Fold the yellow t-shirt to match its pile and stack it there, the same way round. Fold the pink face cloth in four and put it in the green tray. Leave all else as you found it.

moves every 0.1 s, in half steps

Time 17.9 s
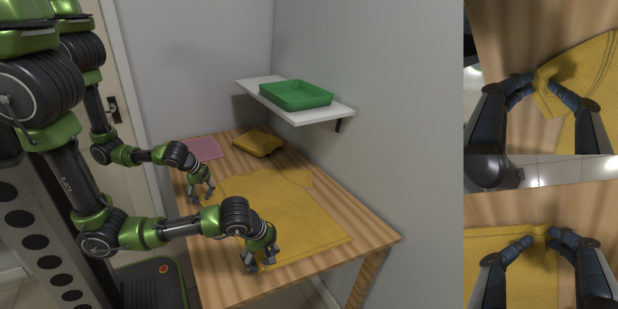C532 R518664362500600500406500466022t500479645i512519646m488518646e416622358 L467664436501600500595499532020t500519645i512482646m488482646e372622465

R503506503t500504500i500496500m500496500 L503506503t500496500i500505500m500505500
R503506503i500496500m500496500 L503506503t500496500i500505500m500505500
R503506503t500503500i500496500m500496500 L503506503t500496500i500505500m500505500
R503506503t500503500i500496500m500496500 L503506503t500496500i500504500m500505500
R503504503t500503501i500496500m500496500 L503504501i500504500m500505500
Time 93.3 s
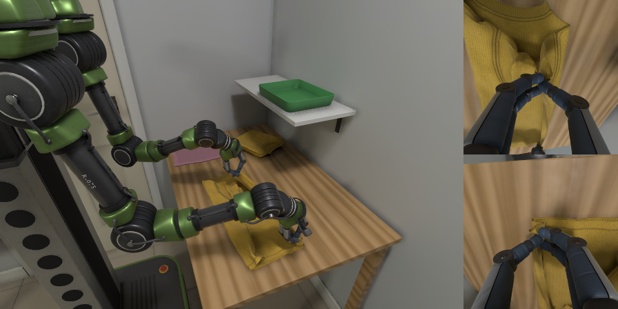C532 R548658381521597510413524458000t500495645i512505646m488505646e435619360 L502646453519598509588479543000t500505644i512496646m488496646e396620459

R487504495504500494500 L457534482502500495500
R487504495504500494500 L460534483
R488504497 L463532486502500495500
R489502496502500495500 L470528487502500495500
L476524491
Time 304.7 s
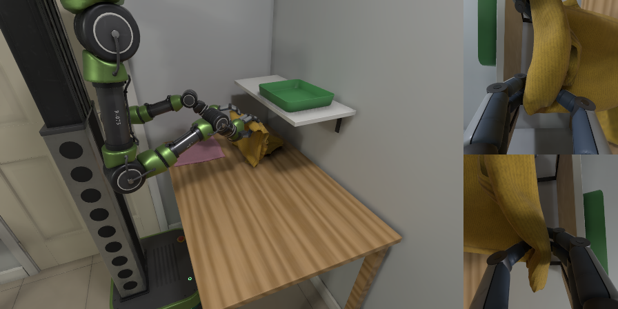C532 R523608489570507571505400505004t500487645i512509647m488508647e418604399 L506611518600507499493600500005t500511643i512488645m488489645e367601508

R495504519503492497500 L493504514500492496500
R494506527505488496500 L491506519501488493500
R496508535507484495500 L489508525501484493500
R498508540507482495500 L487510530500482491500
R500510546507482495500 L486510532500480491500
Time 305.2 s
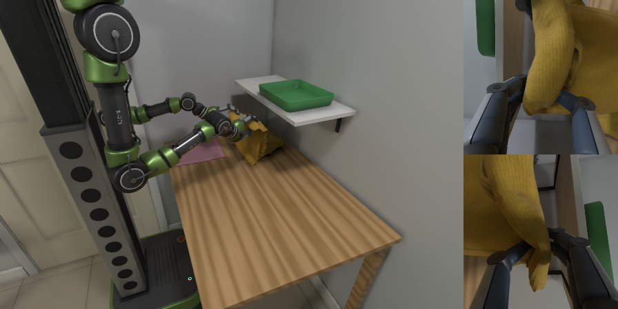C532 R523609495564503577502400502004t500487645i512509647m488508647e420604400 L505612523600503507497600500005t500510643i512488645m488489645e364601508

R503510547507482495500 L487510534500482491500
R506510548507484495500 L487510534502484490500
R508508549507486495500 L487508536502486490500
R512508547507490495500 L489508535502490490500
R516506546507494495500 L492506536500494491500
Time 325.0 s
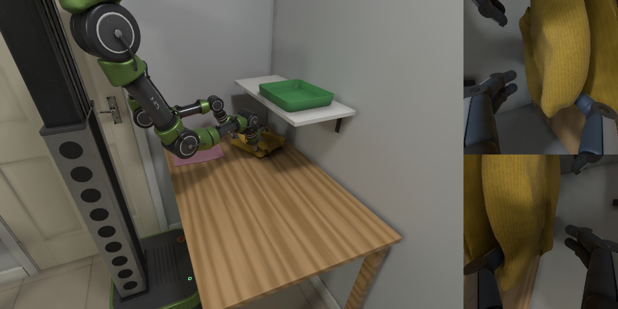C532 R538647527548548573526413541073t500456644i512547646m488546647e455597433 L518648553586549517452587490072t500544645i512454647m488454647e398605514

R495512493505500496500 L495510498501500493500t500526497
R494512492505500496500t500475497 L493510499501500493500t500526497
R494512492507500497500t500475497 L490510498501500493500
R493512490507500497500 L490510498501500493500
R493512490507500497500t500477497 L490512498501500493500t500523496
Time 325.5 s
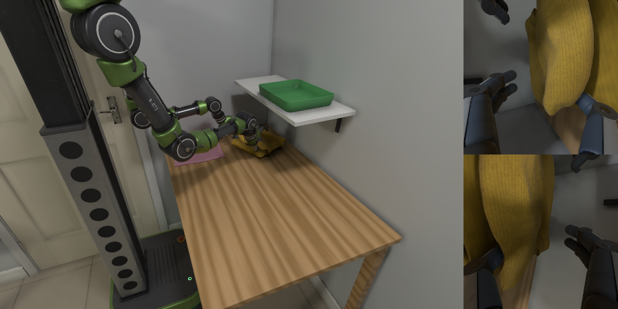C532 R537646527549542576523409536077t500452645i512546646m488546647e453599431 L517646553589543518458590491077t500548646i512454647m488454647e396605513

R493512488505500496500 L488510497501500493500
R490510487503500497500t500478497 L485508496502500495500
R488510481503500497500t500480497 L478508494502500495500
R482508475504500498500 L472506495t500520496
R480506469504500498500t500482497 L464506492501500497500t500519497
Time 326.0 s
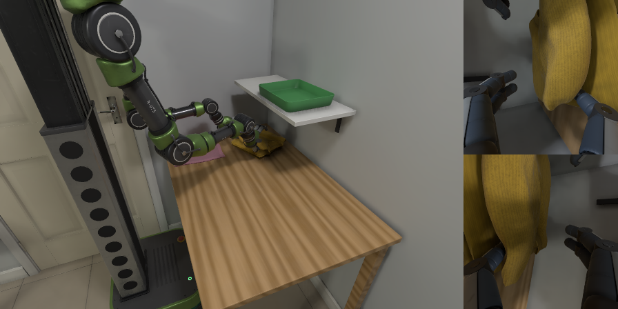C532 R536645525551538578521407532080t500449645i512546646m488546647e450600428 L515645553591538518463593493080t500551645i512454647m488454647e392605511

R477506467t500483498 L463504490501500497500t500518497
R480506474t500484498 L470504491t500516497
R486508484500500500500t500486498 Lt500514498
Rt500488498 Lt500512498
Rt500490498 Lt500510498
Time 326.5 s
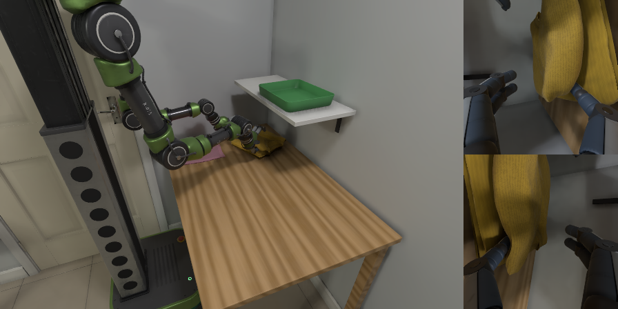C532 R534645522551536578519407530082t500447646i512546646m488546647e447602424 L511645552591536519465593493083t500554645i512454647m488454647e387605509

Rt500491498 Lt500509499
R496510495t500492498 Lt500508499
Rt500492499 Lt500507499
R497506497t500493499 L495506498t500506499
R499494498t500493499 L497494499t500505499
R500484500t500494499 L500484500t500505499
R499480498t500495499 L500478500t500504500
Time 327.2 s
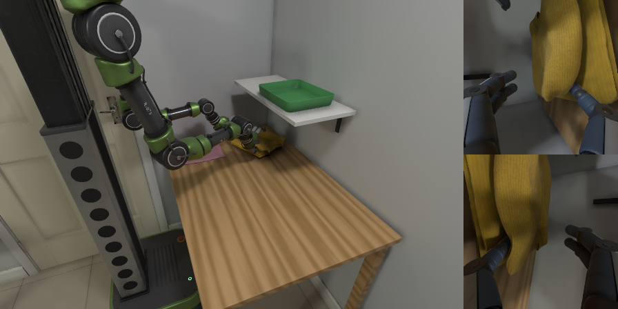C532 R534644522551537578520407531083t500446645i512546646m488546647e447602424 L511644552591537519464593493083t500554645i512454647m488454647e387605509

R496482495t500498500 L495482498t500501500
R490488487t500505500 L485488496499502498500t500494501
R484494479502500499500t500508501 L473494492t500492501
R477498467 L461496491501500497500t500493500
R473498459t500505500 L452498490t500496500
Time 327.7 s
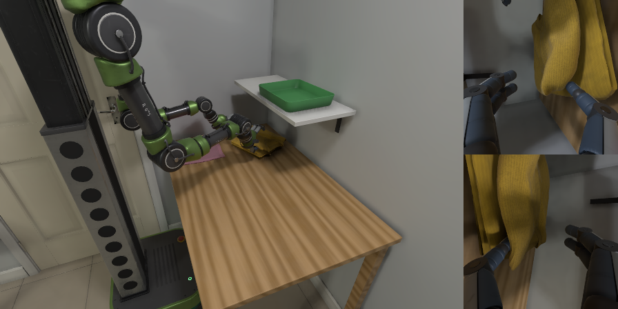C532 R532642519551536578520407530079t500450645i512546646m488546647e444603421 L508642551591536518464593493078t500549646i512454647m488454647e384604508

R468498453 L445498489
R468496451 L442498488
R468494451 L442496488
R468492453 L447492488
R474490461 L454490490
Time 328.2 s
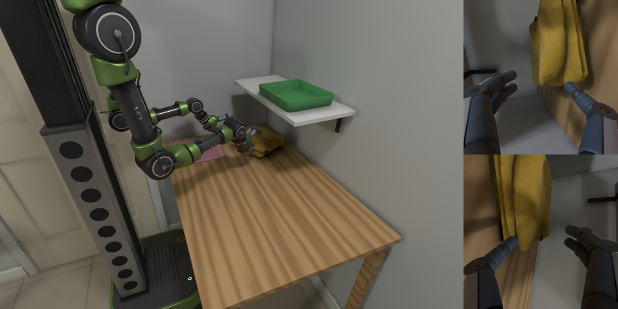C532 R526641509551536578520407530076t500453645i512546646m488546647e436604414 L497641549591536518465593493076t500548645i512454647m488454647e374603503

R480488469 L464490492
R488492481 L476492495
hold
hold
hold
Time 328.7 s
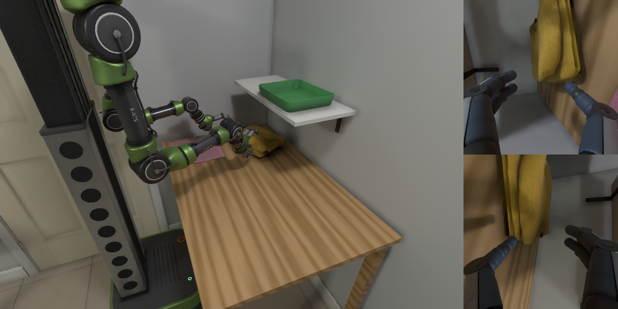C532 R524640505551536578520407530076t500453645i512546646m488546647e433605411 L492640548591536518465593493076t500548645i512454647m488454647e370602500

hold
R497498499
hold
L497500499
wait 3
R496492486494500496500t500506500i500495500m500495500 L495488498506502504500t500505500i500495500m500494500
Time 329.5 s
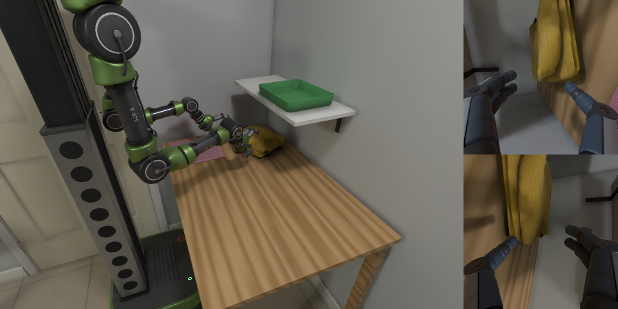C532 R523640505551536578520407530076t500453645i512546646m488546647e433605411 L492640548591536518465593493076t500548645i512454647m488454647e370601500

R493484475487500490500t500513500i500488500m500488500 L491478495513504510500t500513500i500486500m500486500
R489476461477500486500t500513500i500488500m500488500 L488466492524508516500t500521500i500479500m500479500
R488472453470500482500t500512500i500488500m500488500 L485462491533512520500t500520500i500481500m500481500
R490472448465498480500t500511500i500488500m500488500 L487464490537514525500t500515499i500485499m500485499
R495476448463496479500t500503500i500497500m500497500 L490470491540516526500
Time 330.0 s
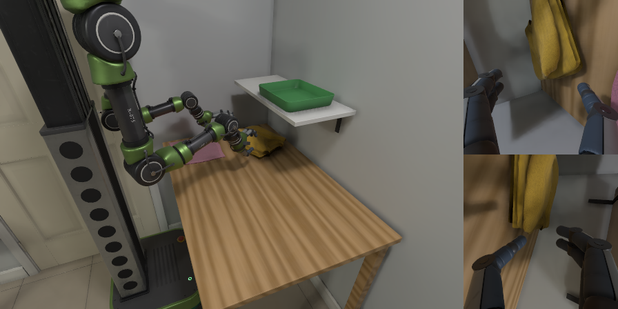C532 R522636498554543572511411544043t500470645i512531646m488530647e430605408 L490635547588543519455588511125t500572646i512430647m488430647e369601502

R497484453463494479500t500516495i500487497m500487497 L492478492540516526500t500503500m500496500
R498492455463494481500t500503500i500495500m500496500 L494484492540518526500
R499496459464492483500t500513496i500489497m500488497 L495490493538518527500
R500496461462490484500t500496502i500501501m500501501 L497492493538520527500
R501496462462488484500 L497494493535522526500
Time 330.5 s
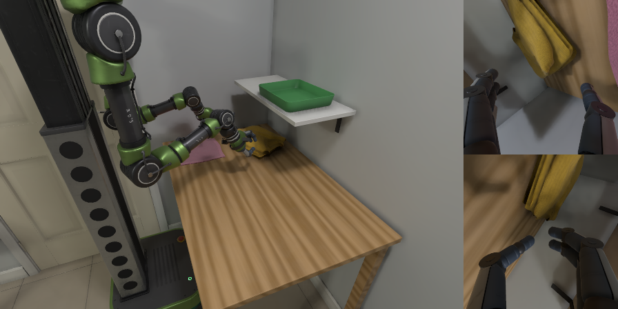C532 R522634488557554562497425567021t500482643i512520645m488520645e428605406 L489632545581554522442571540126t500575645i512426646m488426647e370602506

R502496464462486484500i500504502 L497494493535522526500
R502498464463484486500t500497501 L497494493534524527500
R503498466464484487500 L499494494534524527500
R501498467464482487500 L499496494534526527500
R502498469465482489500 L499496494534526527500
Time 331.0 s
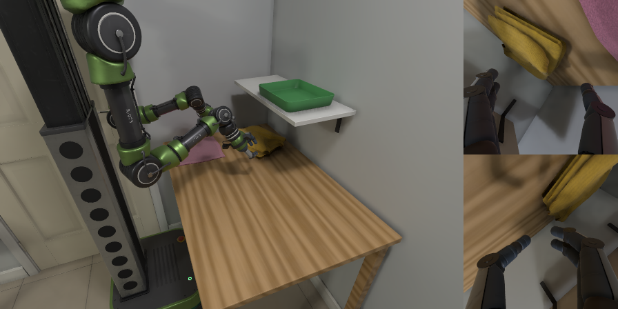C532 R523634481556563553482446582031t500475645i512524647m488523646e428605406 L488631544574563523440547565126t500575645i512426646m488426647e374603509

R503498468465482489500 L499496494534528527500
R503496468465480489500 L499496494532528528500
R503496468466480491500 L499496494529530527500
R504498470466478491500 L499496494529530527500
R504498470466478493500 L499496494529532527500
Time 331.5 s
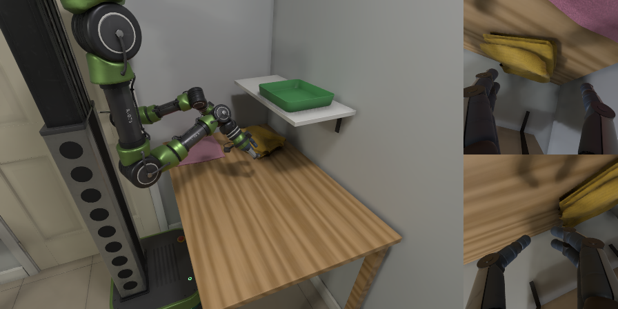C532 R524634475554572545466470589031t500475645i512524647m488523646e428605406 L488631543565572523449519584126t500575645i512426646m488426647e376603511

R504498470466476493500 L499498494529532527500
R504498470467476495500 L500498496527532527500
R503498472468476497500 L500498496525532526500
R503498472468476497500 L500496496525534526500
R506498473469474498500 L499498498523536527500
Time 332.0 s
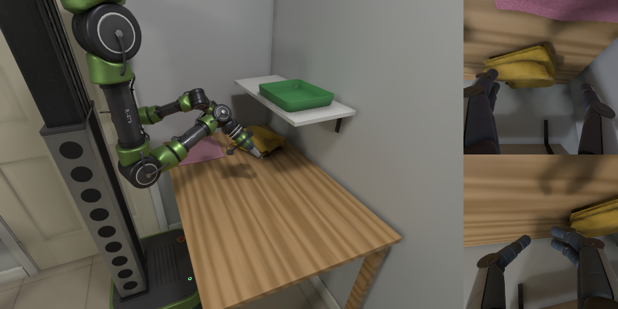C532 R525634469549579536450492586031t500475645i512524647m488523646e427605405 L488630542556579524469494595126t500575645i512426646m488426647e378604511

R506498473471474498500 L501498497523536527500
R506498473471474499500 L502500499522536525500
R506500473471474499500 L504500498521538523500
R505500476472472501500 L506502499519538524500
R505502476475472502500 L507504501519540524500
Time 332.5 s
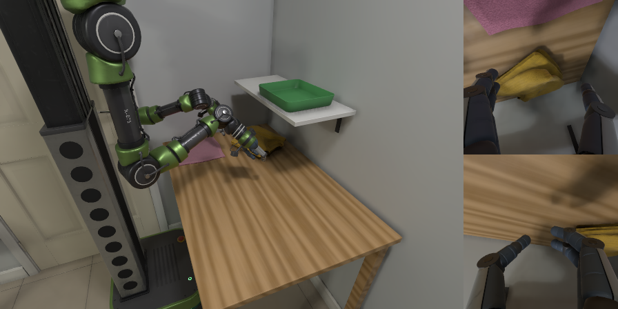C532 R526634463544586527435509575031t500475645i512524647m488523646e427605405 L489631542547585523498475597126t500575645i512426646m488426647e379604511

R505502476475472502500 L509504500518540525500
R507504475476472504500 L510506502518540525500
R507504475476470504500 L512506503517540523500
R507504477477470503500 L514508503514542522500
R506506478478468505500 L517508504512542523500
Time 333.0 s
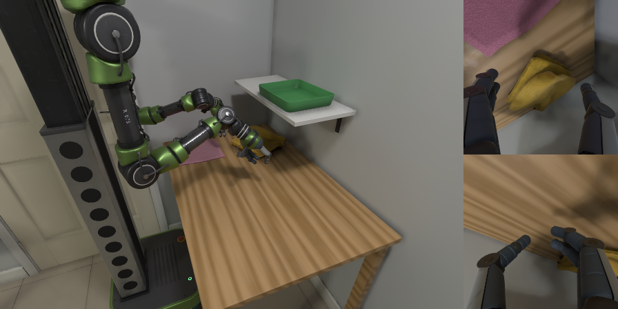C532 R528635458536591520420519557031t500475645i512524647m488523646e426605405 L491632543537590521530467589126t500575645i512426646m488426647e381604511

R505506476476468506500 L517510504512542523500
R506508473477466508500 L519512505512542523500
R508508473476462510500 L522514506510542522500
R509510472477460512500 L526518508509540520500
R509510472478458514500 L532526512506534519500
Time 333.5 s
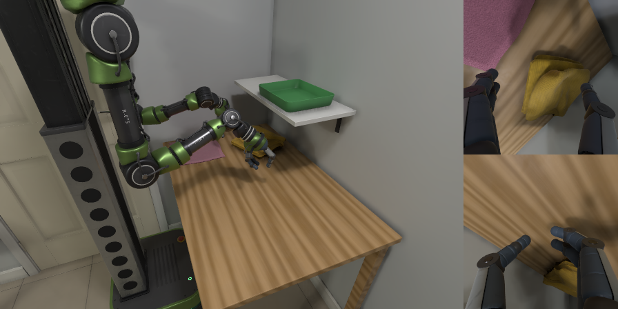C532 R529637453526596512408521532031t500475645i512524647m488523646e427605406 L496635544527594518561468573126t500575645i512426646m488426647e385605511

R509512470480458513500 L538538518504530518500
R509514470480458515500 L539556520502522514500
R511516471483458516500 L535574520501516513500
R509514476487468515500 L523576512501510506500
R504510485491478510500 L511566506
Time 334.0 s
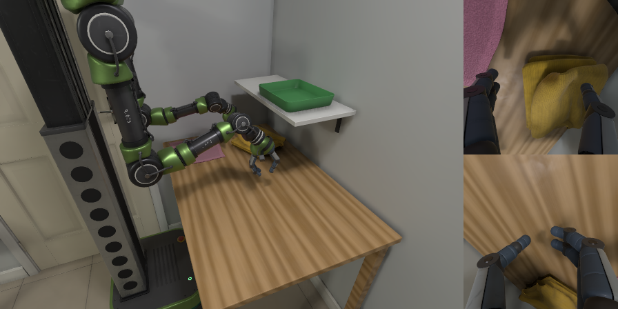C532 R531641447513599505401513501031t500475645i512524647m488523646e430605408 L503647547520597516574474562126t500575645i512426646m488426647e394605512

L501544502
R498500496
hold
hold
hold
hold
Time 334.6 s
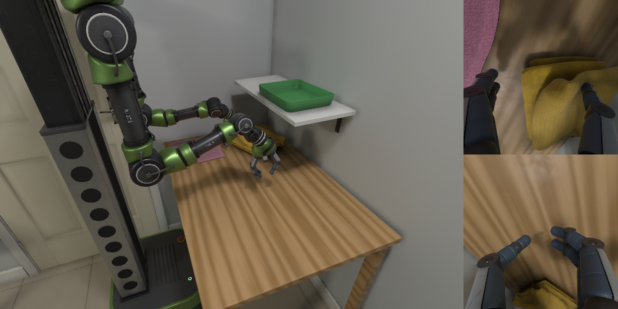C532 R531641446510599504401510496031t500475645i512524647m488523646e431605408 L503653548520597516575474561126t500575645i512426646m488426647e394605512

hold
R498500501
R496500502
hold
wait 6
L494498496
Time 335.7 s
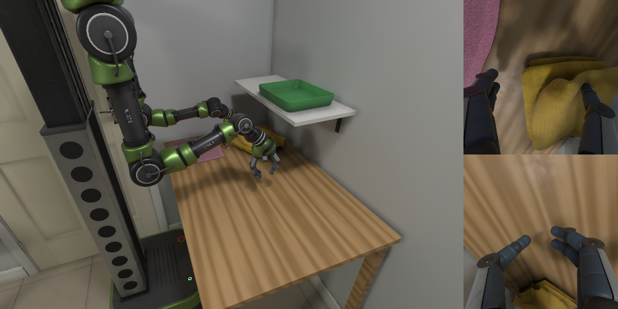C532 R531642446510599504401510497031t500475645i512524647m488523646e431605408 L503653548520597516575474561126t500575645i512426646m488426647e394605512

L490496491
L483496486
L477498482
L473498479
L471498478
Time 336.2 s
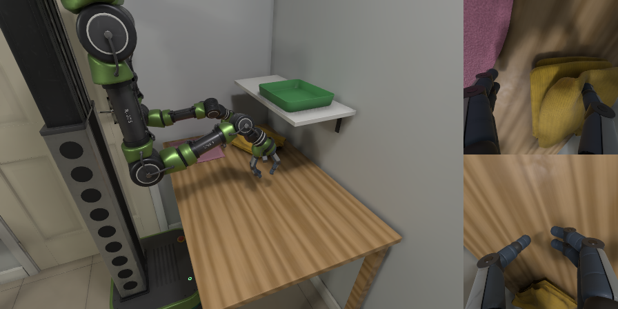C532 R531642446510599504401510497031t500475645i512524647m488523646e431605408 L500653545520597516575474561126t500575645i512426646m488426647e390605511

L472500475
L472500475
L472502475
L473502477
L475504478
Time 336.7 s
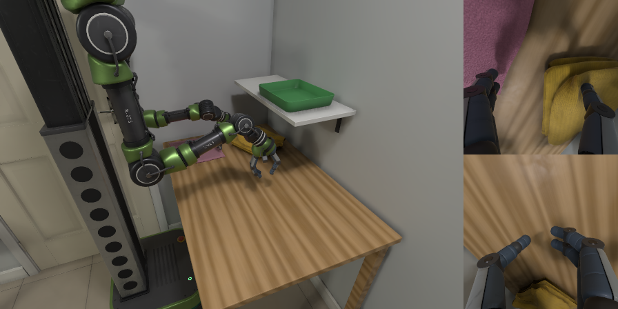C532 R531642446510599504401510497031t500475645i512524647m488523646e431605408 L494653540520597516575474561126t500575645i512426646m488426647e384605510

L479504481
L485504487
L492500492
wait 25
L497500499
L493504494
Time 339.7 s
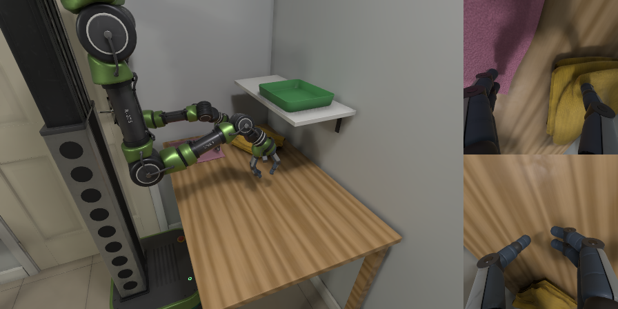C532 R531642446510599504401510497031t500475645i512524647m488523646e431605408 L492654538520597516575474561126t500575645i512426646m488426647e381604510

L487508490
L482510488
L481512486
L484510488
L487510490
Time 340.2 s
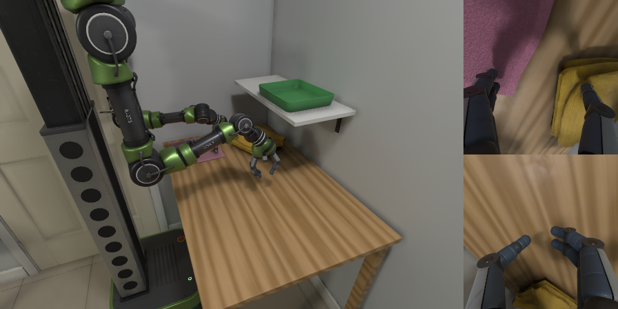C532 R531642446510599504401510497031t500475645i512524647m488523646e431605408 L489656535520597516575474561126t500575645i512426646m488426647e379604511

hold
L496502495
L497486497
L497470497
L493448494
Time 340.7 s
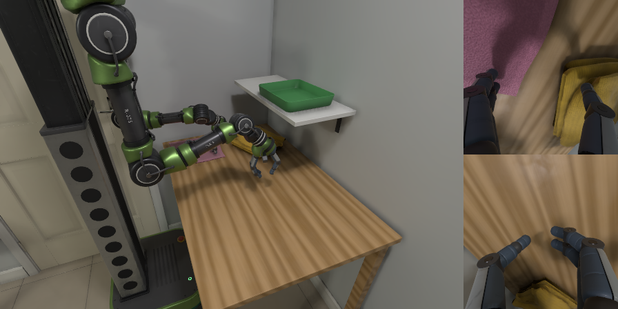C532 R531642446510599504401510497031t500475645i512524647m488523646e431605408 L488655535520597516575474561126t500575645i512426646m488426647e378604511

L489436490
L482432484
L479436483
L483456486
hold
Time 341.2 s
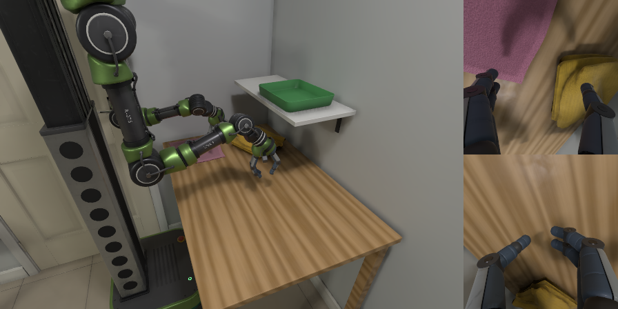C532 R531642446510599504401510497031t500475645i512524647m488523646e431605408 L486643532520597516575474561126t500575645i512426646m488426647e375603511

hold
hold
hold
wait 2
B493499500
B480498500
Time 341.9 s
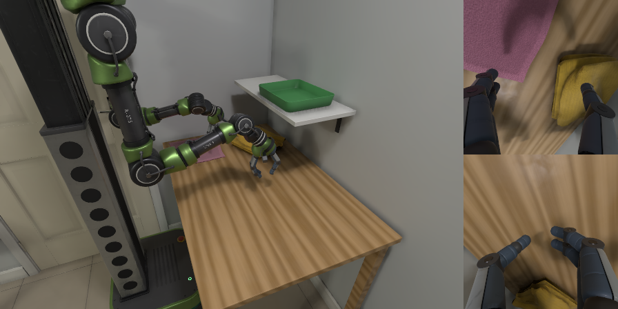C532 R531642446510599503401510497031t500475645i512524647m488523646e430605408 L485642531520597516575474561126t500575645i512426646m488426647e374603511

R497498497500500500500 B465497500
B453496500
B443495500
B437494499
R500500500 B435493499
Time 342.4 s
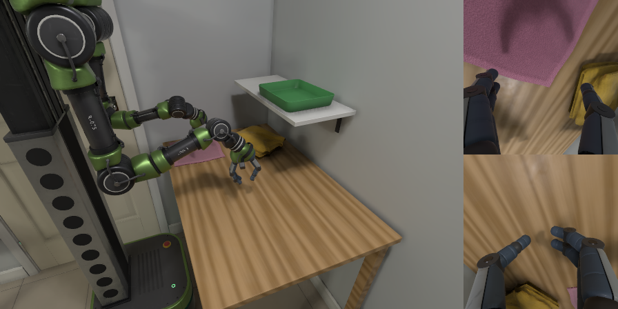C532 R508641435510599503401510497031t500475645i512524647m488523646e408605397 L462642521520597516575474561126t500575645i512426646m488426647e352603501

B437493499
B442494500
B450496500
B461497500
B475498500
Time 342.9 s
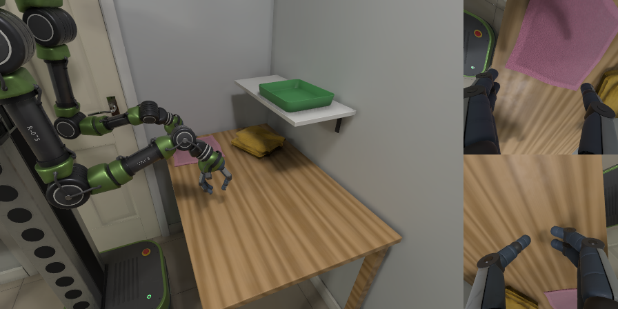C532 R482641423510599504401511497031t500475645i512524647m488523646e383605386 L436641509521596516575474561126t500575645i512426646m488426647e327603489

B489498500
hold
hold
hold
hold
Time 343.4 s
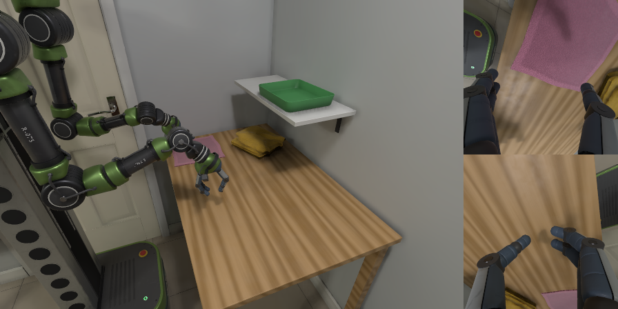C532 R482642422510599503401510497031t500475645i512524647m488523646e381605385 L436642508520597516575474561126t500575645i512426646m488426647e325603488

hold
R499496498 L501500502498502501500 B500500500
R508500499500498500500 L511504506497504503500
R518504496499498503500 L525510511496506506500
R522506495499496503500 L530514513495508509500
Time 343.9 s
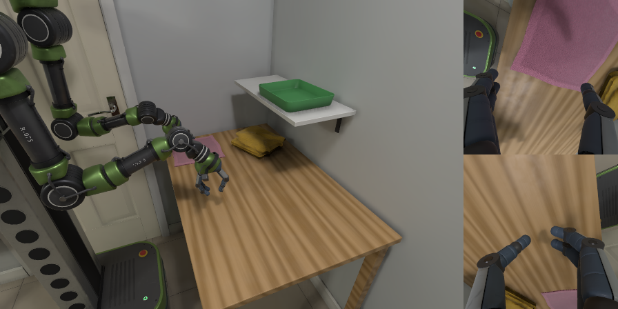C532 R482642422510599503401510496031t500475645i512524647m488523646e382605385 L436643508519597514576476560126t500575645i512426646m488426647e327604487

R527504492499496503500 L536520517492510512500
R531504491498496501500 L539524520490512513500
R537504490498496501500 L543526523490514513500
R542508490499494503500 L545530524490516513500
R548506490499494503500 L545534522491516515500
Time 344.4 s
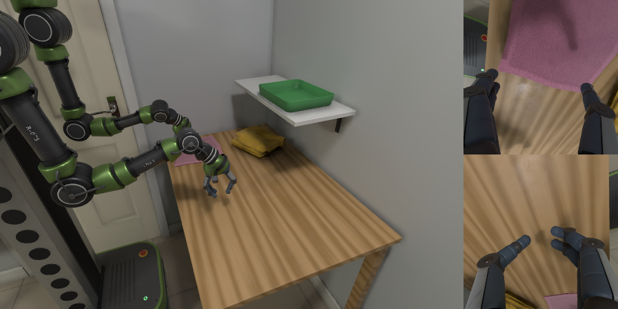C532 R489643420508600503401508493031t500475645i512524647m488523646e388604387 L445648512511599507583487554126t500575645i512426646m488426647e339605487

R550508489499494503500 L542536521491514515500
R552506488499494503500 L538540518492512512500
R553508486499494503500 L534542518494512511500
R555508487499494503500 L529546516495510509500
R555508487499494503500 L523544512496510506500
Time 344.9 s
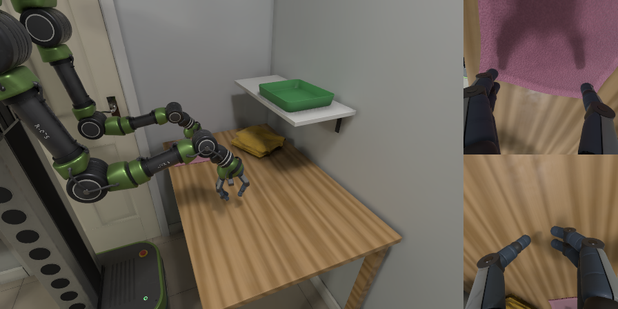C532 R500645418505600502401505488031t500475645i512524647m488523646e398603390 L453657516502600501589498546126t500575645i512426646m488426647e351604490

R550506489499494503500 L515538509497506503500
R542506490 L506530504
R533504494498498501500 L501522502
R523502499 L497514499
R513502499
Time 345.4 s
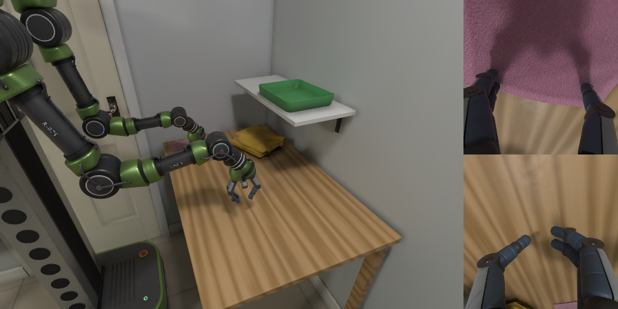C532 R509647417504600501401504486031t500475645i512524647m488523646e406600391 L455663517500600500590500544126t500575645i512426646m488426647e354604491

L497502499
hold
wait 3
L498500501
L497502499
L500502496
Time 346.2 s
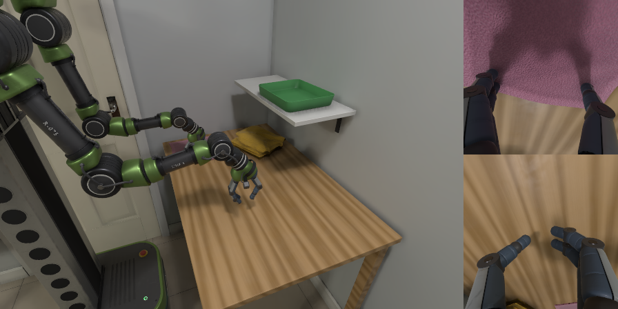C532 R510647417504600501401504486031t500475645i512524647m488523646e407600391 L455664517500600500590500544126t500575645i512426646m488426647e354604491

L501502488
L506500480
L509500470
L512500458m500501500
L515500450
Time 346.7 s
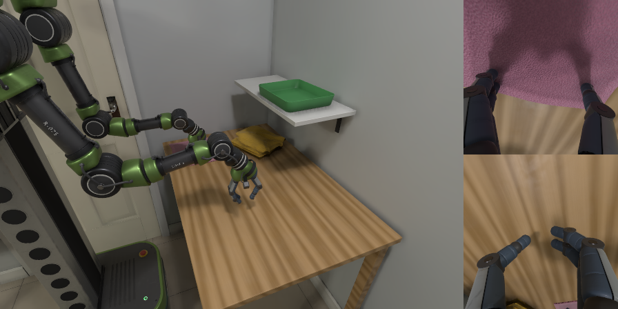C532 R510647417504600501401504486031t500475645i512524647m488523646e407600391 L456664513500600500590500544126t500575645i512426646m488426647e355604490

L518500442
L519500439i500500501
L518500442
L516500447
L510500463
